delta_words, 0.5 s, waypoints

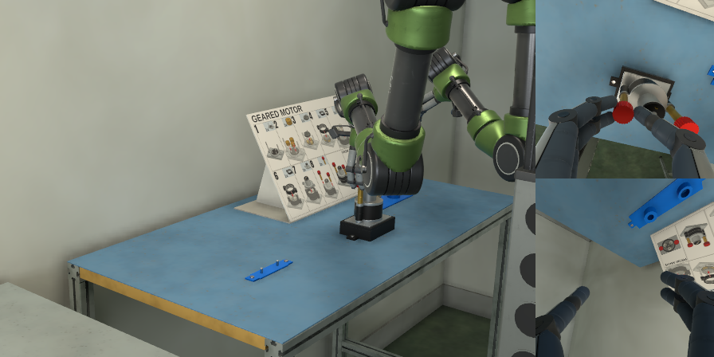R 460 384 2045, -13 68 72, -97 7 -24, 89, tips 0 -54 145, 12 53 147, -12 53 147. L 233 507 1793, 0 100 -1, 47 1 88, 20, tips 0 19 144, 12 -18 146, -12 -19 146. Base. Camera 646, 0 27 96, 100 -1 0

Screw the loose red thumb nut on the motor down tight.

R open 1t500500500i500500500m500500500 L right 0 cw 2 close 20t500480492i500517493m500517493 B500500500
